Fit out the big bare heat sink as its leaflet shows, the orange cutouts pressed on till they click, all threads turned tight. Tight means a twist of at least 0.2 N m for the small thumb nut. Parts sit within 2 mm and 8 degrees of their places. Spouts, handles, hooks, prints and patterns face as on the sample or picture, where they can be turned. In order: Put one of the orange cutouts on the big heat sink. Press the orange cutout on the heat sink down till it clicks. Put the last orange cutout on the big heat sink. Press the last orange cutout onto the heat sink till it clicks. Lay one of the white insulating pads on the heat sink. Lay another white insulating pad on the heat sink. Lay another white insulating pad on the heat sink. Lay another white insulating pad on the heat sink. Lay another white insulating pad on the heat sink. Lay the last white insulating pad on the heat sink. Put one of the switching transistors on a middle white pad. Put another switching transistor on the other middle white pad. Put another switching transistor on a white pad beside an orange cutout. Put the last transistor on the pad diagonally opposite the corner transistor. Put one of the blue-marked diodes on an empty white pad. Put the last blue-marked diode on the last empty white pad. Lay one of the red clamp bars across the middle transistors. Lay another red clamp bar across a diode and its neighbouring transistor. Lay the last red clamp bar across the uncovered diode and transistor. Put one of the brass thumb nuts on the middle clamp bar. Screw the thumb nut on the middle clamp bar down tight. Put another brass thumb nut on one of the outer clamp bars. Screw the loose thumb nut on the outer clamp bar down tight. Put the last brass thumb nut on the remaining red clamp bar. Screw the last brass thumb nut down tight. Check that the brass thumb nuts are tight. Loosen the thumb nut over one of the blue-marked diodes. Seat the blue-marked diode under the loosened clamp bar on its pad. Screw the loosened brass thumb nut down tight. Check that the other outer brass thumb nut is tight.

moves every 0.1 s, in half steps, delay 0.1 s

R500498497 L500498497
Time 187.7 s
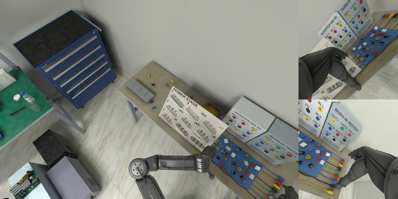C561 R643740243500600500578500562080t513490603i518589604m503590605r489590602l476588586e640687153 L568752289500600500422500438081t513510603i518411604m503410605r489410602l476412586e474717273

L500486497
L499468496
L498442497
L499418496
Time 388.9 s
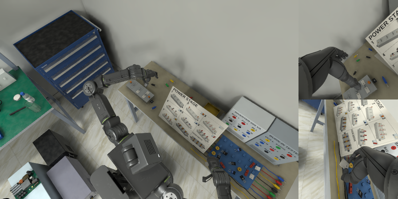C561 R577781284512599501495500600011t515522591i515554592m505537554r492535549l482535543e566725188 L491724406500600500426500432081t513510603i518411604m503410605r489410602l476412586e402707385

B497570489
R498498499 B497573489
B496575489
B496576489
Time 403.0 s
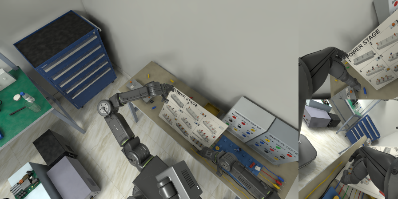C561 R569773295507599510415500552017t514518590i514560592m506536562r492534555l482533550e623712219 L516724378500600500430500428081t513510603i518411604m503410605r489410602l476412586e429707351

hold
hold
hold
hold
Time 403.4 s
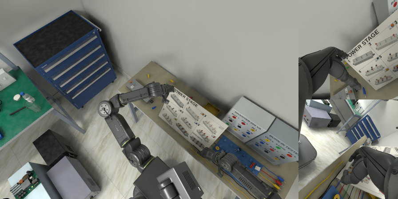C561 R569773294507599510415501552017t514518590i514560592m506536562r492534555l482533550e624712218 L516724377500600499431500428081t513510603i518411604m503410605r489410602l476412586e430707350

hold
hold
hold
R515504492500514500500t500498500i500502500
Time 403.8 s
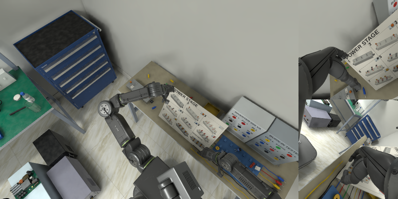C561 R569773294507599510415501552017t514518590i514560592m506536562r492534555l482533550e624712218 L516724377500600499431500428081t513510603i518411604m503410605r489410602l476412586e430707350

R537508485499528502500t499495501i499506500
R564516474499548502500
R582520465496562503500t500497500
R596524461496572503500
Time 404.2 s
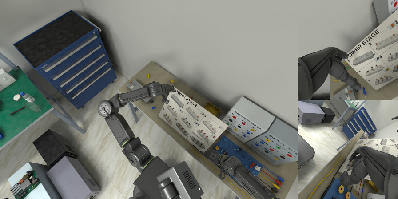C561 R576775292508599508425500566024t513514591i513565592m506536562r492534555l482533550e624713212 L516724377500600499431500428081t513510603i518411604m503410605r489410602l476412586e430707350

R600524461496576503500
R600524461498578504500t500499500
R600526461498578504500
R600526461498578504500e481518432
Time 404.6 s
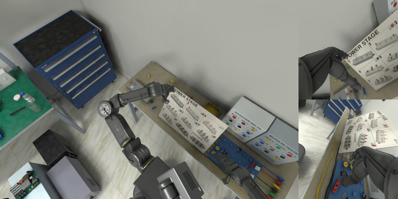C561 R593779285507600503461500592025t514513591i513566592m506536562r492534555l482533550e622716196 L516724377500600499431500428081t513510603i518411604m503410605r489410602l476412586e430707350

R602526462498578504500
R602524462499578502500
R603524460501578503500
R603524460501578503500
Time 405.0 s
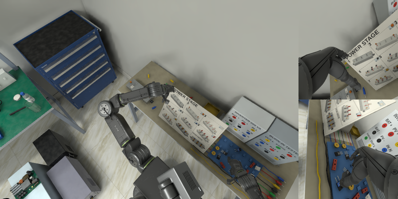C561 R610784279505600499506500600026t514513591i513566592m506536562r492534555l482533550e619720185 L516724377500600499431500428081t513510603i518411604m503410605r489410602l476412586e430707350

R603524460501578503500
R603526460501578503500
R603526460501578503500
R600526461502578501500
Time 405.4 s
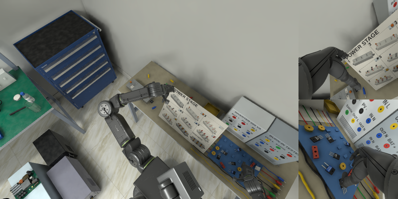C561 R627788272502600498549501587026t514513591i513566592m506536562r492534555l482533550e617723180 L516724377500600499431500428081t513510603i518411604m503410605r489410602l476412586e430707350

R597522464502574501500
R581518469503562499500
R562514475503548499500
R536508487503530499500
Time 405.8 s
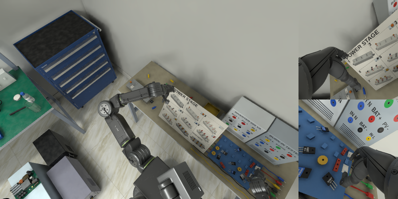C561 R643792266500600500580500561026t514513591i513566592m506536562r492534555l482533550e617724180 L517724377500600500431500428081t513510603i518411604m503410605r489410602l476412586e430707350

hold
hold
hold
hold
R499498497
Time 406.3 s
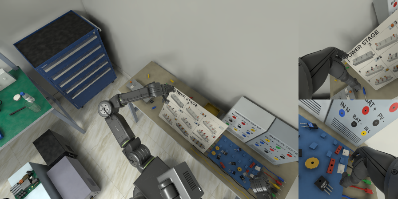C561 R646793265500600500585500553026t514513591i513566592m506536562r492534555l482533550e617724181 L516724377500600500431500428081t513510603i518411604m503410605r489410602l476412586e430707350

R499500497500498500500t500501500
R501508498500490500500t500503499i501497499
R504516497500480500500t500501500i500499500
R504526497500474500500t500502500i501497500e502498501
R504530496500472500500t500499500i500501500
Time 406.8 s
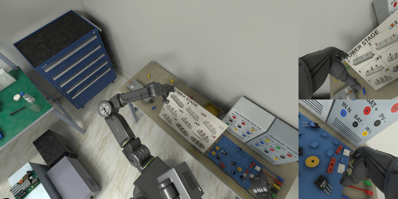C561 R646794265500600500582500557023t514515590i514564591m506536562r492534555l482533550e617725181 L516724377500600499431500428081t513510603i518411604m503410605r489410602l476412586e430707350

R504530497500480500500
R501528498t500499500
R498522499
R498516499
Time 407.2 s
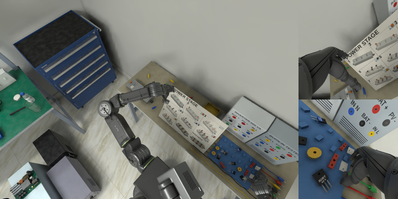C561 R647799265500600500574500567024t513514590i514565591m506536562r492534555l482533550e617725181 L517724377500600500431500428081t513510603i518411604m503410605r489410602l476412586e430707350

hold
hold
Ri500500501
Rt500502500i500498501
Rt500505500i500495501
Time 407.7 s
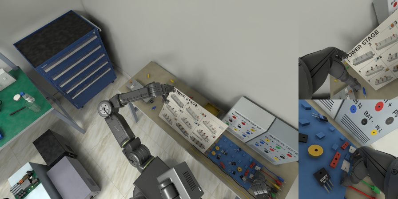C561 R647801265500600500574500567024t513514590i514565591m506536562r492534555l482533550e617725182 L516724377500600500431500428081t513510603i518411604m503410605r489410602l476412586e430707350

hold
Ri500495500
Ri500495500
Ri501495500
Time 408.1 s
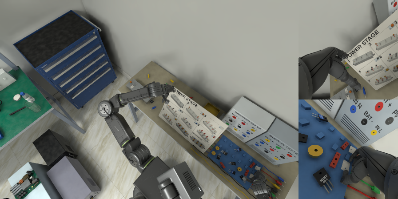C561 R647801265500600500574500567017t513518590i514560591m506536562r492534555l482533550e617725182 L516724377500600499431500428081t513510603i518411604m503410605r489410602l476412586e430707350

Rt501502500i501495500
Ri500498500
hold
Rt500503499i500497499m500500497r499500498l500500498
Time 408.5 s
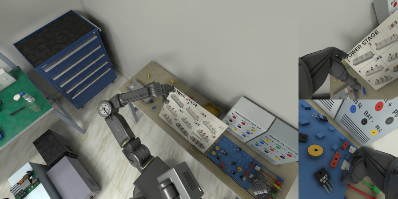C561 R647801265500600500574500567015t514519591i515556591m506536562r492534555l482533550e617725182 L516724377500600500431500428081t513510603i518411604m503410605r489410602l476412586e430707350

Rl501500498
Rt500504498i501495498r500500498
Rm500500497r500500498l501501498
Rr500500498
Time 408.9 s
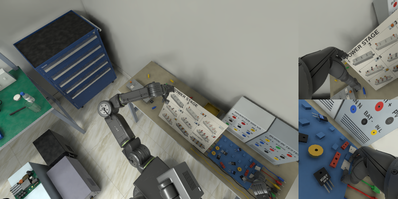C561 R647801265500600500574500567014t514520591i514557591m506536559r491534553l482533548e617725182 L516724377500600500431500428081t513510603i518411604m503410605r489410602l476412586e430707350

hold
Rm500500497r500500498l500500498
R500498500
R500496500
R500492500m500501499r500501498l500501499
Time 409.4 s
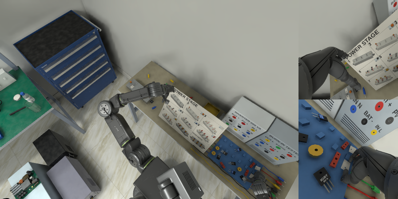C561 R647801265500600500574500567014t514520591i514557591m506537555r492534550l482533545e617725182 L516724377500600500431500428081t513510603i518411604m503410605r489410602l476412586e430707350

R499488497
R499482497
R498478499
R498474499
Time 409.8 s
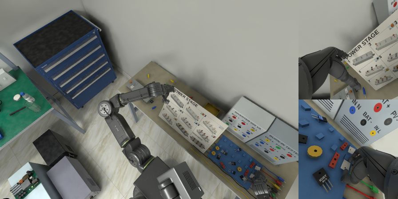C561 R647800265500600500574500567014t514520591i514557591m506537554r492535549l482534544e617725181 L517724377500600499431500428081t513510603i518411604m503410605r489410602l476412586e430707350

R497474501
R498478499
hold
hold
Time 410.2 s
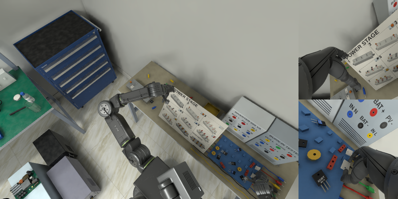C561 R647796265500600500574500567015t514520591i514557591m506538554r492535548l482534544e616724180 L516724377500600500431500428081t513510603i518411604m503410605r489410602l476412586e430707350

hold
hold
R493492492502496501500
R487488482502494501500
R481492475504492502500
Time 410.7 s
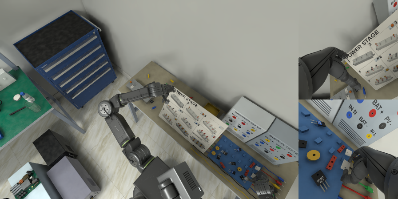C561 R647795265500600500574500567015t514520591i514557591m506538554r492535548l482534544e616724179 L517724377500600499431500428081t513510603i518411604m503410605r489410602l476412586e430707350

R480502474504492502500
R484516478503492504500
R488524485503492504500
R494528490
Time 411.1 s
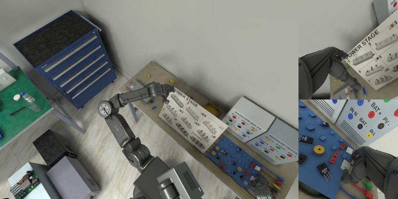C561 R644794261499600502571500570015t514520591i514557591m506538554r492535548l482534544e613725174 L516724377500600500431500428081t513510603i518411604m503410605r489410602l476412586e430707350

R496526494502498501500t499503498i501494498r500501500
R499520497
R498514499
R498510499
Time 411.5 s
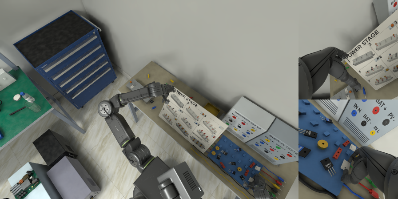C561 R643800260497600503569500572014t514520591i515557592m506538554r492536549l482534544e613725174 L517724377500600499431500428081t513510603i518411604m503410605r489410602l476412586e430707350

Rt499502499i500495498
Rt500501500i500498500
Rt500499500i500501500
Rt500498500i500502500
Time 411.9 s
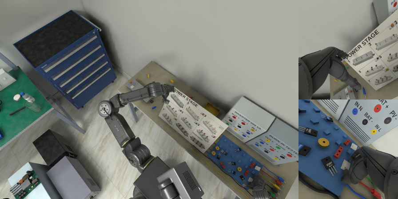C561 R643801260497600503569500572014t514520591i514557592m506538554r492536549l482534544e613726175 L517724377500600500431500428081t513510603i518411604m503410605r489410602l476412586e430707350

Rt500497500i500503500
Rt500496500i500505500m500499503r500499502l500500501
Rm500500505r500499504
Rt500499500m500500505r500500503l500499505
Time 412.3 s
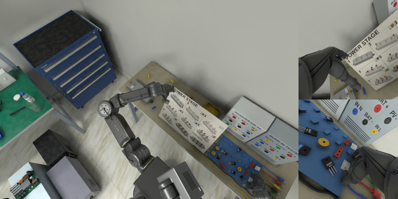C561 R643801260497600503569500572019t514517591i514561592m506537555r492535549l482534544e613726175 L516724377500600500431500428081t513510603i518411604m503410605r489410602l476412586e430707350

Rm500500505r500500503
Ri499500500
Rr500500502
Rm500500501
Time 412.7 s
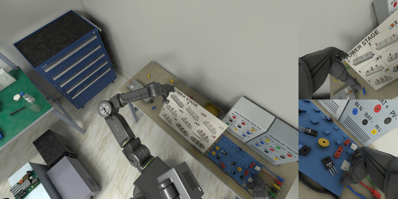C561 R643801260497600503569500572021t514516591i514563592m506537561r492535553l482533549e613726175 L516724377500600500431500428081t513510603i518411604m503410605r489410602l476412586e430707350

Rr500500501
Rr500499501
R500498500500498500500l500499501
R498488499500492500500
R498478499499482497500t500501500i500499500
R496476498497462496500t500504499i501496499m500500499l501500499
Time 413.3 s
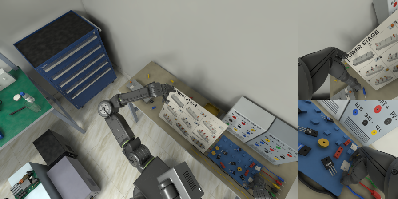C561 R643800260497600503568500574021t514516591i513563592m506537562r492534555l482532550e613726175 L517724377500600499431500428081t513510603i518411604m503410605r489410602l476412586e430707350

R496482500496442496500t500501500i500499500m500500501l501500500
R497486501498430495500m500500501
R497488501498424495500
R498488499499424493500
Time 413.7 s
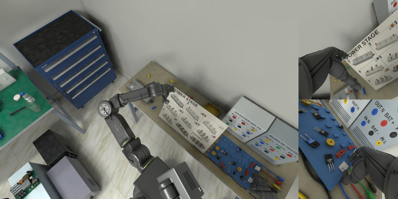C561 R643797260499600500541500591019t514518591i514561592m506537563r492534555l483532550e612725173 L516724377500600500431500428081t513510603i518411604m503410605r489410602l476412586e430707350

R496488500499422493500
R496488500500422491500
R494488499502422492500
R494488499502422492500e517494529 Le502502501
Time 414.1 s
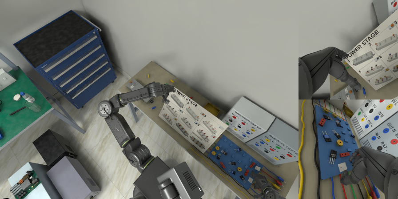C561 R643795260504600500497500600019t514517591i514562592m506537563r492534555l483532550e613725174 L517724377500600500431500428081t513510603i518411604m503410605r489410602l476412586e430707350

R494488499502424492500
R494488499504424493500
R494490499503424495500
R493490501504422496500
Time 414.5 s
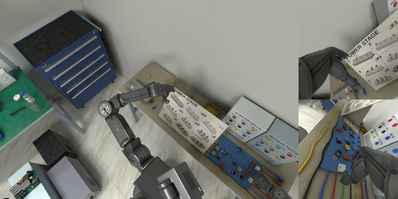C561 R642794260508600504454500589019t514517591i514562592m506537563r492534555l483532550e616724179 L517724377500600500431500428081t513510603i518411604m503410605r489410602l476412586e430707350

R494492499504428496500
R494492499504448496500
hold
R496498498
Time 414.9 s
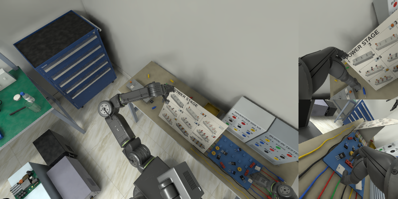C561 R641792260508599509424500565019t514517591i514562592m506537563r492534555l483532550e619724185 L517724377500600500431500428081t513510603i518411604m503410605r489410602l476412586e430707350

hold
hold
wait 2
R498508499
R499518497
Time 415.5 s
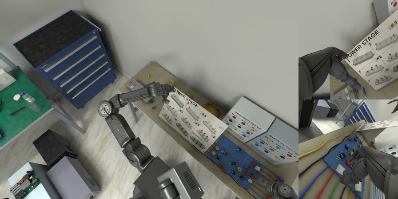C561 R641793260508599509423500564019t514517591i514562592m506537563r492534555l483532550e619724186 L517724377500600500431500428081t513510603i518411604m503410605r489410602l476412586e430707350

R501528498498498499500
R501532498
R500530500e507504517
R498528499e504504511
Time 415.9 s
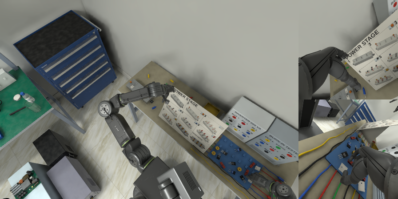C561 R642797260508599509423501563019t514517591i514562592m506537563r492534555l483532550e620725187 L516724377500600500431500428081t513510603i518411604m503410605r489410602l476412586e430707350

R499520497e503502508
R499516497e502504505
Re502500505
hold
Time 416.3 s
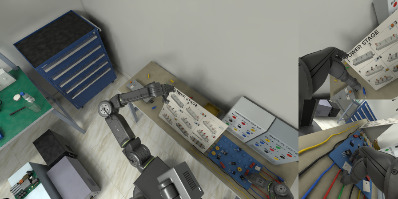C561 R642800260508599509423501563019t514517591i514562592m506537563r492534555l483532550e620726188 L516724377500600500431500428081t513510603i518411604m503410605r489410602l476412586e430707350

R498500499
Rt500503500i500497500
Rt501505500i501495500
hold
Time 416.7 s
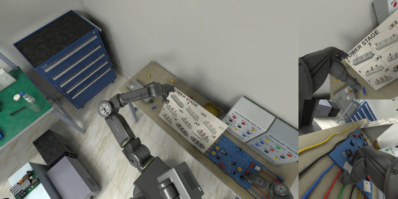C561 R641801260508599509422501563018t514518591i514561591m506537563r492534555l483532550e620726189 L516724377500600500431500428081t513510603i518411604m503410605r489410602l476412586e430707350

Ri500495500
Rt500502500i500496501
Ri501496501
Rt499498499i500499500
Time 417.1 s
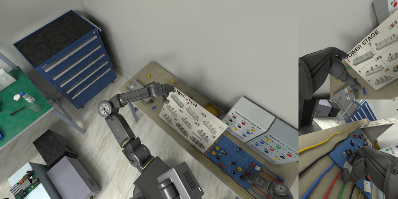C561 R641801260508599509422501563011t515522591i515555591m506537563r492534555l483532550e620726189 L516724377500600500431500428081t513510603i518411604m503410605r489410602l476412586e430707350

Rt500501498i501498498m500500498r500500499l500501499
Rt500503498i500497498m500500497r500500497l500500498
Rt500504499i500496499
Rm500500497l500500498
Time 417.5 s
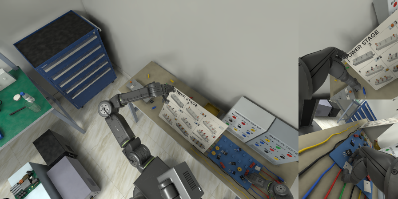C561 R642801260508599509422501563011t514522590i515554591m506537561r492534554l482533549e620726189 L517724377500600499431500428081t513510603i518411604m503410605r489410602l476412586e430707350

Rr500500498l501500498
Rm500500497r500500498
Rr500500498l500500498
R498498499
R498496499m500500498r500501498
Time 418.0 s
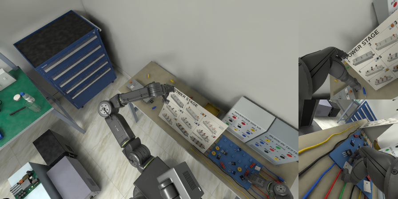C561 R641801260508599509422501563011t515522591i515554592m506537557r492534551l483533546e620726189 L516724377500600500431500428081t513510603i518411604m503410605r489410602l476412586e430707350

R498492499
R498486499i501495498m500500498l500501499
R498480499
R498470499
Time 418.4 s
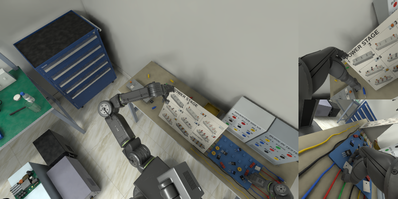C561 R641800260508599509422501563011t515522591i514554592m506537555r492535549l482533545e620726188 L517724377500600499431500428081t513510603i518411604m503410605r489410602l476412586e430707350

R500458500
R498442499
R497434496
R491436491
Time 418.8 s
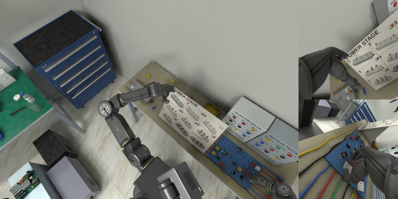C561 R641794260508599509422501563011t515522591i515554592m506537554r492535549l482534544e619724186 L517724377500600500431500428081t513510603i518411604m503410605r489410602l476412586e430707350

R485446486
R475460474
R466470465
R453478452
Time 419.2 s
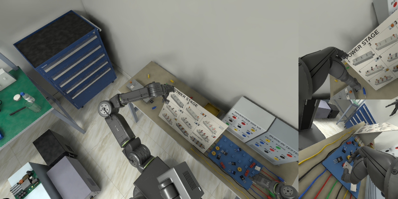C561 R639784258508599509423501563011t515522591i515554592m506537554r492535549l482534544e617722181 L516724377500600499431500428081t513510603i518411604m503410605r489410602l476412586e430707350

R444482443
R446486443
R453488452
R470494471
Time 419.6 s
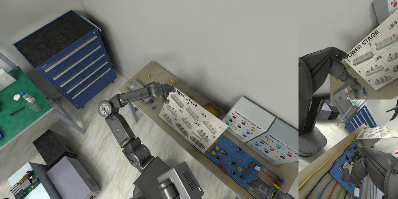C561 R631781249509599509423501563011t515522591i515554592m506537554r492535549l482534544e611723171 L516724377500600499431500428081t513510603i518411604m503410605r489410602l476412586e430707350

R485498486
hold
hold
hold
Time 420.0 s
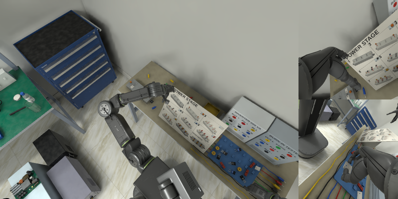C561 R628780246508599509423501563011t515522591i515554592m506537554r492535549l482534544e608724167 L517724377500600499431500428081t513510603i518411604m503410605r489410602l476412586e430707351

hold
B500503500
R498498499 B500508499
B499514498
B499520497
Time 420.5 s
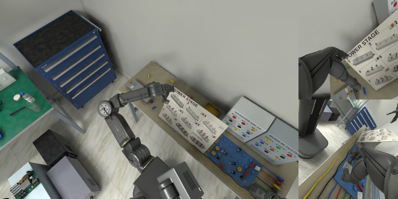C561 R627781246508599509423500563011t515522591i515554592m506537554r492535549l482534544e607724167 L516724377500600500431500428081t513510603i518411604m503410605r489410602l476412586e429707351

B498525496
B498531495
B498536494
B498542494
